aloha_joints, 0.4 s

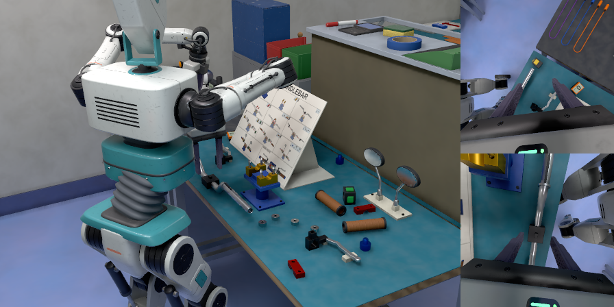R joints 99 16 -113 121 -92 68 44, 304 -34 71, 0 0 -100, -86 51 0, 72. L joints 112 24 -106 84 -76 98 -28, 499 178 239, -3 25 -97, 99 12 0, 81. Torso joints 338. Base. Camera -1111 -1115 930, 75 52 -41, 55 -83 -5
[1.951, 0.424, -1.854, 1.459, -1.332, 1.718, -0.484, 0.63, 1.730, 0.280, -1.971, 2.106, -1.614, 1.188, 0.769, 0.56, 0.338, 0.000, 0.000, 0.000]

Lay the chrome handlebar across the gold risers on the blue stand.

[1.952, 0.424, -1.853, 1.459, -1.331, 1.719, -0.484, 0.63, 1.700, 0.260, -2.028, 2.078, -1.666, 1.140, 0.774, 0.56, 0.338, 0.000, 0.000, 0.000]
